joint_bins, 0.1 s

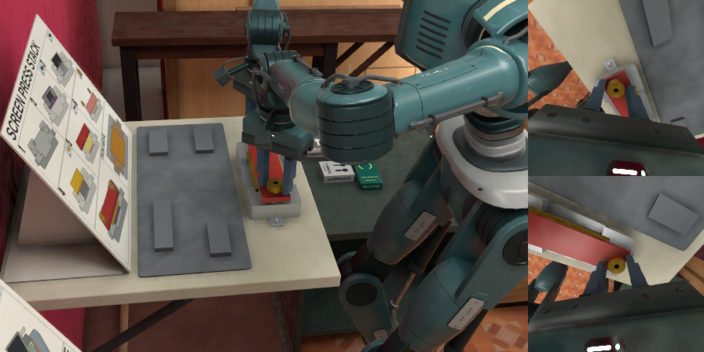R joints 81 34 -95 115 -102 84 -135, 377 -92 67, 1 0 -100, 61 -79 0, 36. L joints 90 30 -105 115 83 -76 138, 370 83 67, 0 1 -100, 80 -60 -1, 36. Torso joints 432. Base. Camera 529 1063 759, -12 -82 -57, -99 12 3

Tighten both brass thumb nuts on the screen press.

128 128 128 128 128 128 127 84 128 128 128 128 128 128 128 84 128 128 128 128
